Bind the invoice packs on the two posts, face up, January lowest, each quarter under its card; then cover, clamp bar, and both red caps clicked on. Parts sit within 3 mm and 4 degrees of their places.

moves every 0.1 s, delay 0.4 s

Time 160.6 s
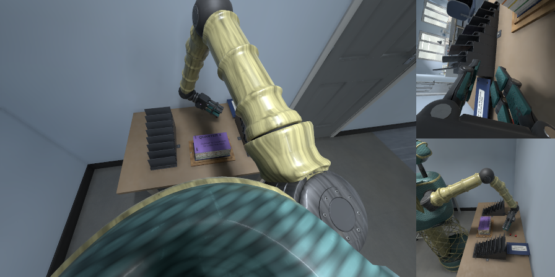C554 R517656417587541473461591511032e502531379 E470554

R521518533501483501500e506509505
R519524528500486501500
R514526518500491501500
R507523507
R501514500
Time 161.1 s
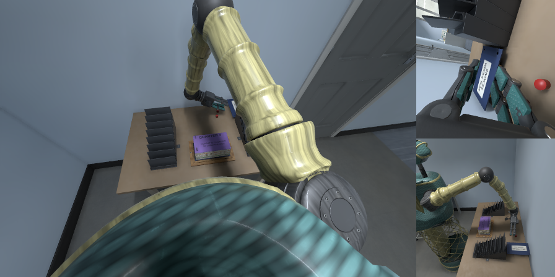C554 R527659435589545506455589497032e503529379 E470554

hold
hold
hold
R506502500
R512504501
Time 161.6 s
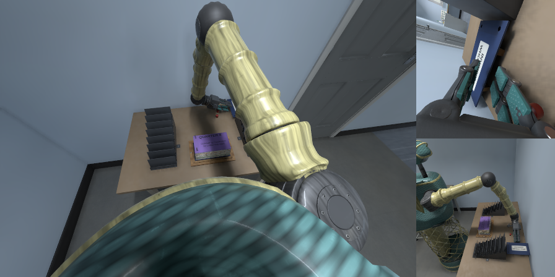C554 R533671443587545517456589491032e504538382 E470554

R515503502
R513500502
R507498501
R502497500
hold
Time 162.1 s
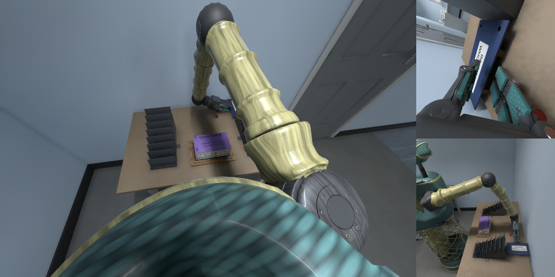C554 R536672444587545518455589491032e505538382 E470554

hold
R500499499500500500468
hold
hold
R499500500
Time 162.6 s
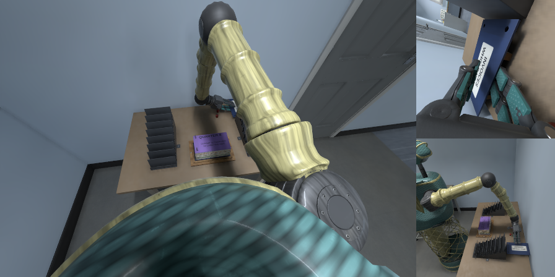C554 R539671444587546518455589491032e507538383 E470554

hold
hold
hold
hold
hold
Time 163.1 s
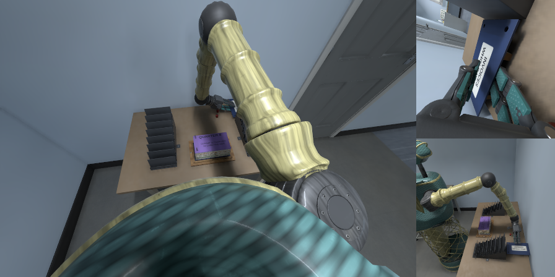C554 R539671444587546518455589491027e507537382 E470554

hold
hold
R499489499e508488499
R499476499e510477496
R500471498e510473494
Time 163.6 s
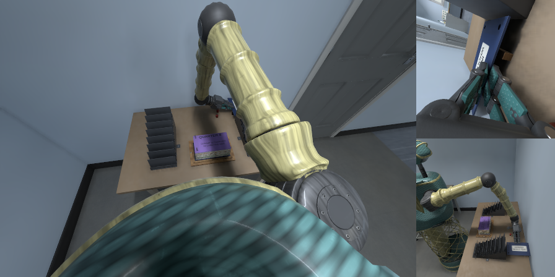C554 R539671445588544518457590492006e506538382 E470554

R501471498e508474493
R502469499500500499500e505475492
R502467499500499498500e503475491
R501465498501499498500e501474489
R500462498501499497500e500474488
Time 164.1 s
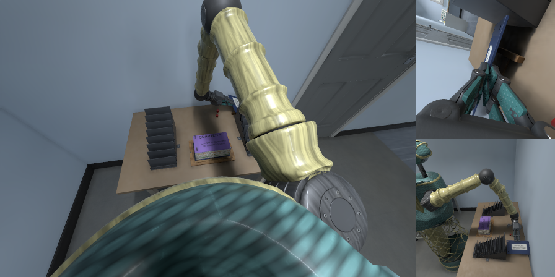C554 R539661444587546518455589491004e509530381 E470554

R499460499500499497500e500474487
R499461499500499497500e501474486
R500461498501499497500e501475486
R500461498501500497500e500476485
R499461497501500497500e500477485
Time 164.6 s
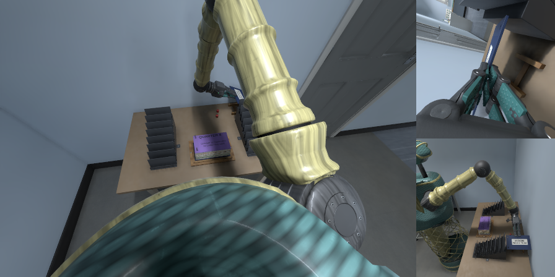C554 R540642443588543520458590491003e511515375 E470554

R498461496501501496500e500477484
R497460490500504496500e498479484
R494463483500508496500e495482485
R490475476500512496500e492491491
R487489471500516496500
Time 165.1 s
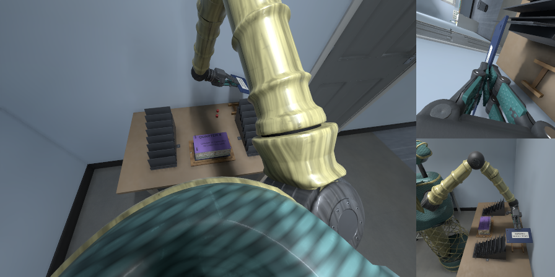C554 R540621442590538522463592491003e512501367 E470554

R487502469499519496500
R487510469499519497500
R487512468499519498500
R486512467499520498500
R486513467499520498500
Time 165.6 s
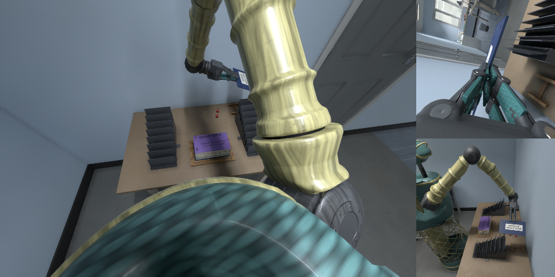C554 R535608431594533503467595499003e509493360 E470554

R486514467499520498500
R486514467499520498500e501514510
R486513467499519498500
R487513468499519498500
R486514468499520498500
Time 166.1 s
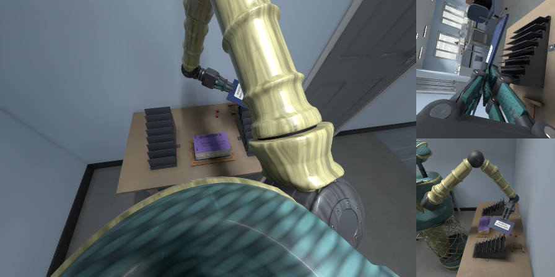C554 R528614413591529469472596508003e504500364 E470554

R485514469499520498500
R485515470498520498500
R484516473497520497500
R484517476496519497500
R483518478496519497500
